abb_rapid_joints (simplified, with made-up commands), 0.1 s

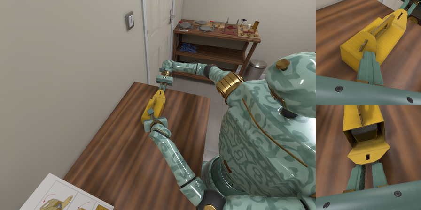R joints -32 58 50 82 -86 106 -125, 339 -539 49, 46 73 -51, 85 -53 1, 14. L joints 72 -16 -71 68 -121 52 -39, 449 -318 90, -3 -86 -50, -100 4 -1, 0. Torso joints 236. Base. Camera 539 160 712, -17 -66 -73, -97 25 -1
T_ROB_R: MoveAbsJ [-32.0,58.4,49.8,82.3,-86.0,105.9,-125.1], v10, fine, tool0;
T_ROB_R: g_MoveTo 13.6;
T_ROB_L: MoveAbsJ [72.3,-15.6,-70.8,67.9,-120.5,52.3,-38.9], v10, fine, tool0;
T_ROB_L: g_MoveTo 0.0;
Set_torso [235.9];
Set_base [0.0,0.0,0.0];

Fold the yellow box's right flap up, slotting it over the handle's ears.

T_ROB_R: MoveAbsJ [-32.1,58.2,52.7,87.0,-86.1,105.2,-119.5], v200, fine, tool0;
Set_base [0.0,0.1,0.0];
